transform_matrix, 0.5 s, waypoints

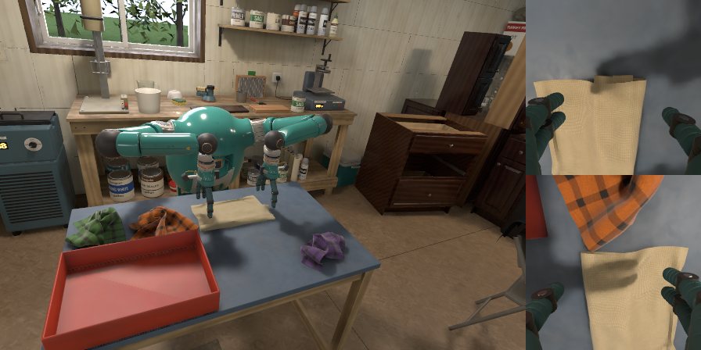R 460 -127 90, 0 -1 -100, -100 -1 0, 109, tips 0 -64 146, 12 62 147, -12 62 147. L 459 122 89, 0 0 -100, 100 0 0, 109, tips 0 64 146, 12 -62 147, -12 -62 147. Base. Camera 1330 -352 689, -79 40 -46, 40 91 11
right matrix: 0.009 -1.000 0.002 0.460 -1.000 -0.009 -0.005 -0.127 0.005 -0.002 -1.000 0.090; gripper: 0.109; thumb: 0.000 -0.064 0.146; index: 0.012 0.062 0.147; middle: -0.012 0.062 0.147
left matrix: -0.002 1.000 -0.002 0.459 1.000 0.002 0.004 0.122 0.004 -0.001 -1.000 0.089; gripper: 0.109; thumb: 0.000 0.064 0.146; index: 0.012 -0.062 0.147; middle: -0.012 -0.062 0.147
base: 0.000 0.000 0.000

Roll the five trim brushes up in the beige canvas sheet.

right matrix: 0.009 -1.000 0.000 0.464 -1.000 -0.009 -0.007 -0.127 0.007 0.000 -1.000 0.066; gripper: 0.103; thumb: 0.000 -0.059 0.146; index: 0.012 0.060 0.147; middle: -0.012 0.061 0.147
left matrix: -0.001 1.000 -0.004 0.462 1.000 0.001 0.004 0.121 0.004 -0.004 -1.000 0.066; gripper: 0.103; thumb: 0.000 0.059 0.146; index: 0.012 -0.061 0.147; middle: -0.012 -0.061 0.147
